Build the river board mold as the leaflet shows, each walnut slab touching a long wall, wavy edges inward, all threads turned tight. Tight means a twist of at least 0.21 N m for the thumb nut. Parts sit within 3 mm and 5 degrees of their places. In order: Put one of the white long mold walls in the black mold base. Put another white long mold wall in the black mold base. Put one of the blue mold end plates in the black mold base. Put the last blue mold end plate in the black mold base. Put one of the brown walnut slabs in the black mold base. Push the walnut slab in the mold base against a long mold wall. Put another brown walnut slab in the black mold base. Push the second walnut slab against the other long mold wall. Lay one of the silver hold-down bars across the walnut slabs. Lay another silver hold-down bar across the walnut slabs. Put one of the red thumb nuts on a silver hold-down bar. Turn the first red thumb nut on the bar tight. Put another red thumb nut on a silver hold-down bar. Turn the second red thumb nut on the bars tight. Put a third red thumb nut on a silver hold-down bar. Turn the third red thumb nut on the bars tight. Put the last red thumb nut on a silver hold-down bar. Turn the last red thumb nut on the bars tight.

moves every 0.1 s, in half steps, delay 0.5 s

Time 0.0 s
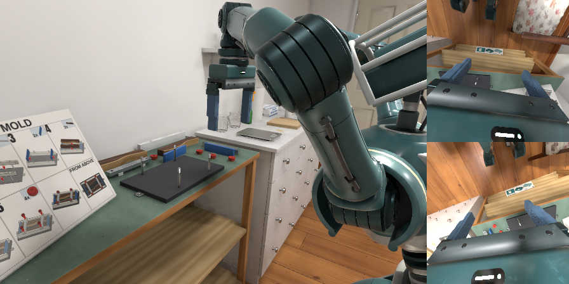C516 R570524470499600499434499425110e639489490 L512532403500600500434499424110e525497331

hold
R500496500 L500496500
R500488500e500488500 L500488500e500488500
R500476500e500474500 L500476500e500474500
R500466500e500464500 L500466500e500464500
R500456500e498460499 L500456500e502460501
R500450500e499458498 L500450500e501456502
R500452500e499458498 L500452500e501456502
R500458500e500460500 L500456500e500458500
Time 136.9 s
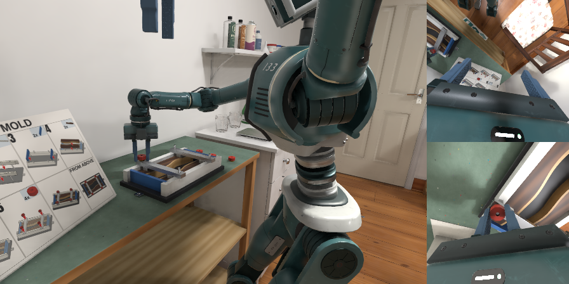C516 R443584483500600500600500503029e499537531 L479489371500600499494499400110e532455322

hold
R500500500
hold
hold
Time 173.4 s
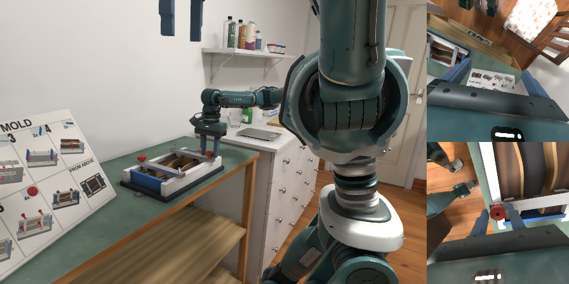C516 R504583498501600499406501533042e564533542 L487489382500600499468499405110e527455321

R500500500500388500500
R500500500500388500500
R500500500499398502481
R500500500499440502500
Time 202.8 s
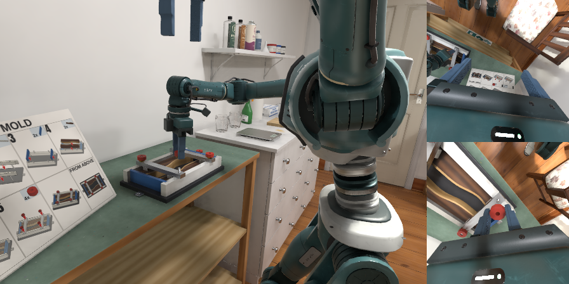C516 R478571460500600500544500410031e528525515 L487489382500600499468499405110e527455321

R501528498
R501536498
R501536498
R501530498
R500522500
R500512500
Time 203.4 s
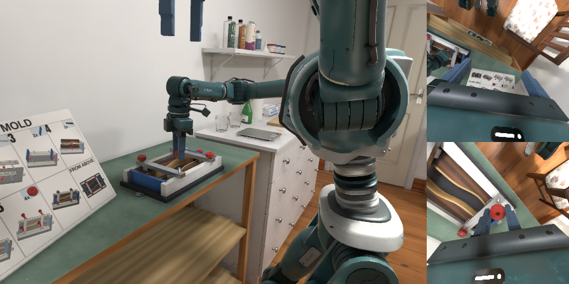C516 R478572460500600500543500410031e528525514 L487489382500600499468499405110e527455321

hold
R500500500
hold
hold
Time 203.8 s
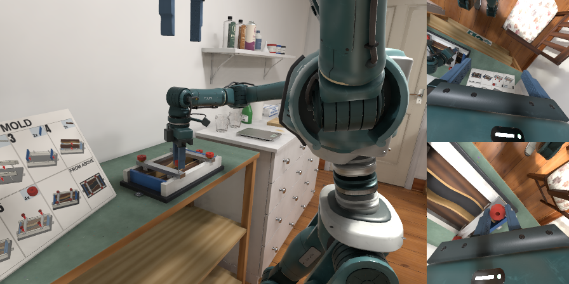C516 R478580460500600500543500410031e529529514 L487489382500600499468499405110e527455321

R500506500
R500512500
R500512500
R501508498500508500500
R501506498500546500500
R501506498498588499500
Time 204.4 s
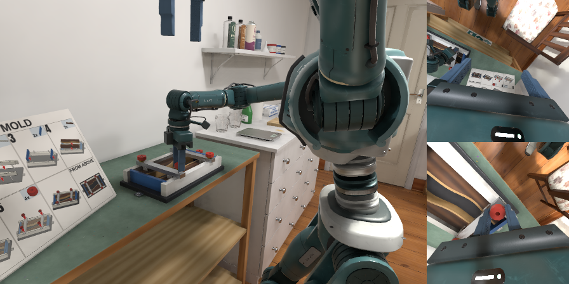C516 R478581460500600500543500410031e529530514 L487489382500600499468499405110e527455321

R501506498500608500500
R501506498500612500500e504524493
R501504498499612502500
R499504496499612502500
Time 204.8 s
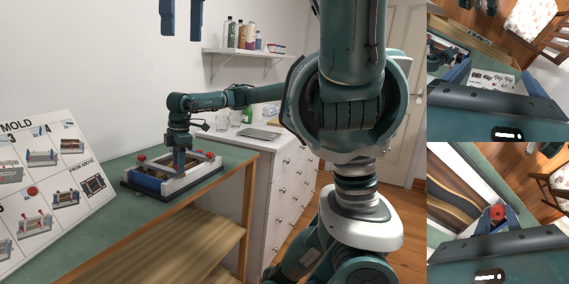C516 R478583460500600501541500409031e529530514 L487489382500600499468499405110e527455321

R499504496500612500500
R499504496500612500500
R499504496499612502500
R497504495499612502500
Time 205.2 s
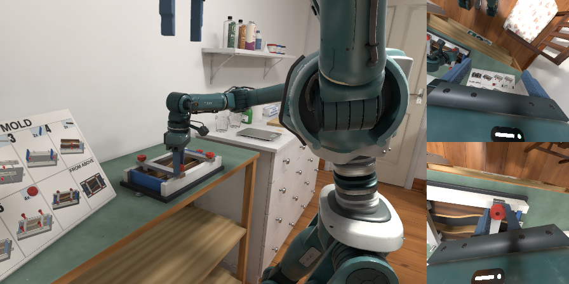C516 R478583460501600501469501405031e530533513 L487489382500600499468499405110e527455321

R497504495500612500500e504528487
R497504495499612502500
R495504494499612502500e499504496
R495504494500612500500
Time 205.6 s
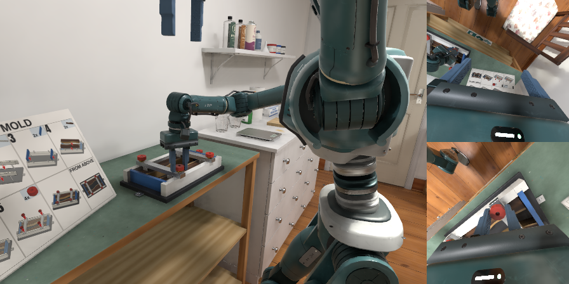C516 R479583461501600501408501460031e531537512 L487489382500600499468499405110e527454321

R495504494499612502500e498498499
R495504496499612502500
R495504496499612502500e499500498
R495504496501612502500e498494501
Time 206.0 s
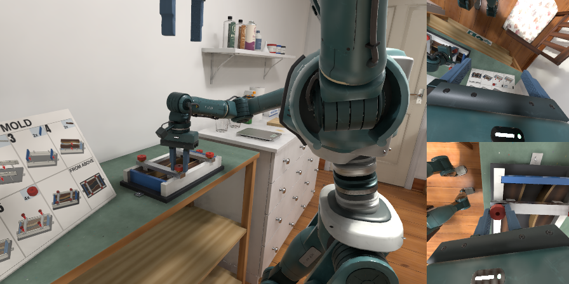C516 R479583461501600501415500552031e532541511 L487489382500600499468499405110e526454321

R495504496501612502500
R494502498502612501500e499504496
R494502498500612500500e499500498
R494502498500614500500
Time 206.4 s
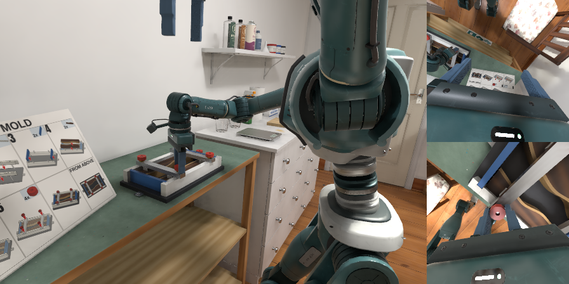C516 R479584460502600500472500596031e532542510 L487489382500600499468499405110e527455321

R496502499502614501500e498498499
R496502499502612501500
R496502499500612500500
R496502499500606500500
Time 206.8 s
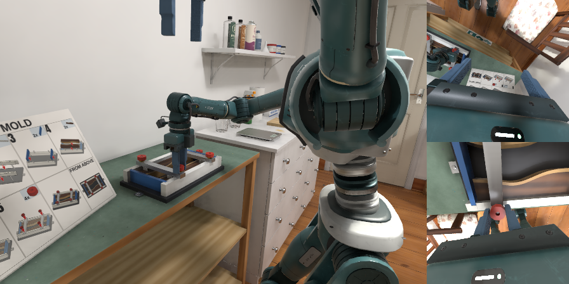C516 R479584460501600500553499585031e532542510 L487489382500600499468499405110e527455321

R498502499500566500500
R498502499500524500500
hold
hold
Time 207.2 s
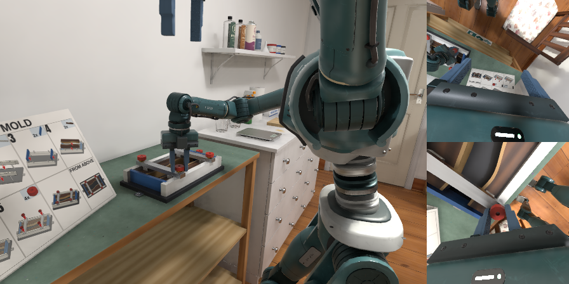C516 R479584460501600500600499506031e532543510 L487489382500600499468499405110e527455321

R498502499500496500511
R498502499500486500500
R500500500500452500500
R500498500500416500500
